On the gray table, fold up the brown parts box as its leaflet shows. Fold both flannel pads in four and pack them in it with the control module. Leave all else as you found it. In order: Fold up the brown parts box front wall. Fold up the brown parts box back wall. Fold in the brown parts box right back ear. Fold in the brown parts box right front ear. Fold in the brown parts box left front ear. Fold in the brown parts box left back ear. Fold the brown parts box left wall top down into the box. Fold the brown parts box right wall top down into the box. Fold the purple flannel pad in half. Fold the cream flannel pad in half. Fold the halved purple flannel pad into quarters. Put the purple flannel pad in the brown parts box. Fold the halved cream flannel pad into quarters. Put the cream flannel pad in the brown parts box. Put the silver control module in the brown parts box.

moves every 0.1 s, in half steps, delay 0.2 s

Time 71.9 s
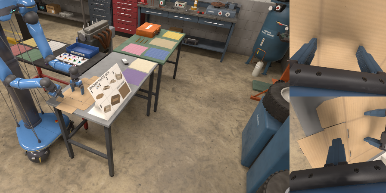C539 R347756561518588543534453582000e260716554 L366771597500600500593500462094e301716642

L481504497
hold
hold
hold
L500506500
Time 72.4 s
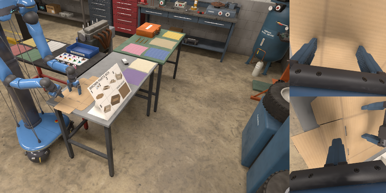C539 R347755561518588543534453582000e260716554 L361771596500600500593500462094e297717643

L500508500
L500510500
L498512501
L494512500
L487512499
L480512499
L478512500
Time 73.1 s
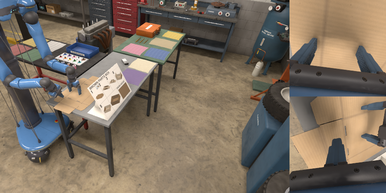C539 R347755561518588543534453582000e260716554 L361771595500600500593500462094e297717643

L479512502
L481512501
L481512501
L481512501
L480512499
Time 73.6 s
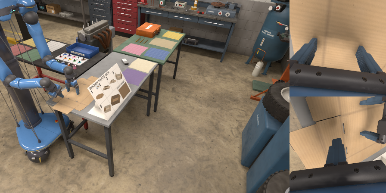C539 R347755561518588543534453582000e260716554 L357771595500600500593500462093e294718645

L480512499
L479512502
L481512501
L480512499
L480512499
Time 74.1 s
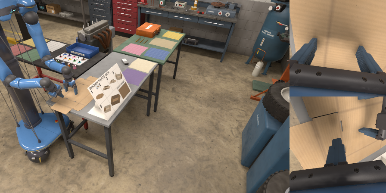C539 R347755561518588543534453582000e260716554 L352771595500600500593500462093e292719646

L481512501
L481512501
L486512502
hold
hold
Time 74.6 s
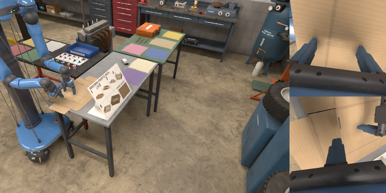C539 R347755561518588543534453582000e260716554 L349771595500600500593500462093e289719648

hold
L496500501
L501488502
L532476498500500500497
L560470493500500500493
L574480492
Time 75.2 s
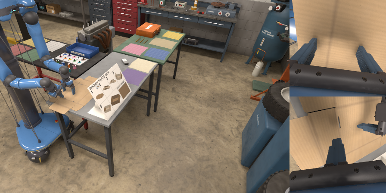C539 R347756561518588543534453582000e260716554 L348771595500600500593500462094e289720648

R503502503 L581494491501502502489
R510510520 L582498489
R517516536 L582498489501500502494
R520518544 L582498489501500504500
R522518543 L580498489501502504496
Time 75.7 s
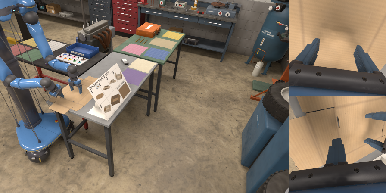C539 R348756563518588543534453582000e260716554 L368766593498600501592502461083e304715639

R522518543500502500500 L580500489
R521518546 L575502489501500502500
R520520544 L558506489
R522520543 L539510489
R520518544 L528514489
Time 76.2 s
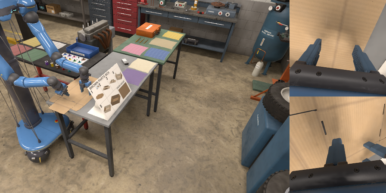C539 R353761574518588543534453582000e264715557 L388767590495600502592505461075e325702630

R516516541 L523514488
R512510525 L515508494
L506502498
hold
hold
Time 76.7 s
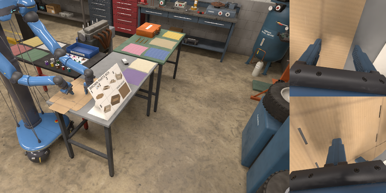C539 R359766586518589543534453582000e268713560 L398770587495600502592506461075e334692625

R497498499500502500500
hold
L498500501
L496502501
L496504501
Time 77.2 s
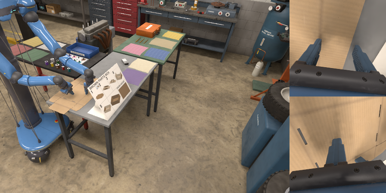C539 R359766585518588543535453581000e268713560 L398770587495600502592505461075e334692625

L496504501
L496504501
L496504501
L497504503
hold
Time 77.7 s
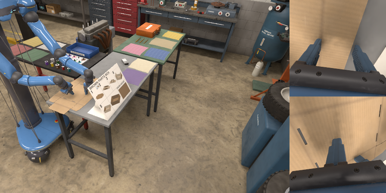C539 R359766585518588543535453581000e268713560 L397771587495600502592505461075e333693625

hold
L500500500
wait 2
L496502501
L494502502
L491502504
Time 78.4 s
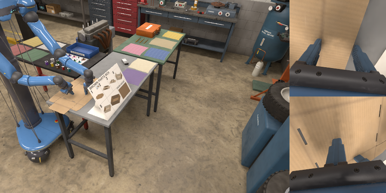C539 R359766585518588543535453581000e268713560 L397771588495600502592505461075e333693626

L489502504
L489502504
L489502504
L489502504
L489502504
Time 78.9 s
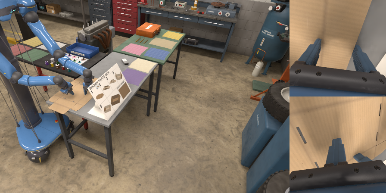C539 R359766585518588543535453581000e268713560 L395772588496600502592505461075e330696627

L489502504
L489502504
hold
hold
hold
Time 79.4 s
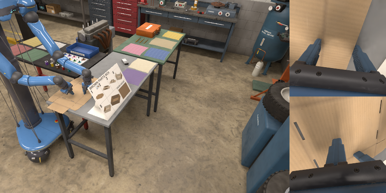C539 R359766585518588543535453581000e268713560 L393772589496600502592504461075e328699628

R500512500
R499524503
R499520503
R498510501
R500506500
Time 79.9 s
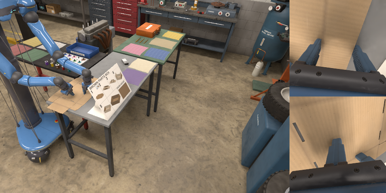C539 R359770586518588543535453581000e268713561 L393772589496600502592505461075e328699628

R498506501
R498508501
R498510501500500500500
hold
hold
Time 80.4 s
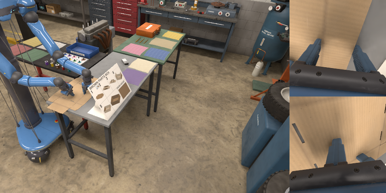C539 R359771586519588543535453581000e268713561 L393772589496600502592504461076e328699628

R497512499 L496500501501502504500
R497516499 L496500501502502506500
L494500502
L491500504
hold
R500516500
